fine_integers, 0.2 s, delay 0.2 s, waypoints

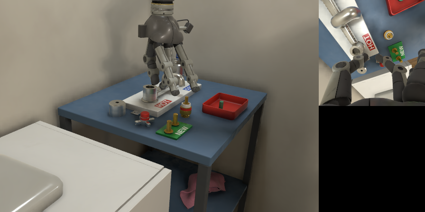R 594 101 100, 0 0 -100, -95 31 0, 19, tips 0 -22 176, 30 123 158, 0 20 178, -30 123 158. Base. Camera 51 741 369, 59 -71 -38, -75 -66 4
59401,10060,10019,18479,-25362,-25,1914,0,-2209,17583,3034,12341,15776,0,2035,17809,-3034,12340,15769,0,0,0

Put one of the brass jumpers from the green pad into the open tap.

52623,12844,7552,18475,-25344,12,1972,0,-2287,17605,3034,12468,15659,0,2134,17811,-3034,12403,15715,-8,0,3
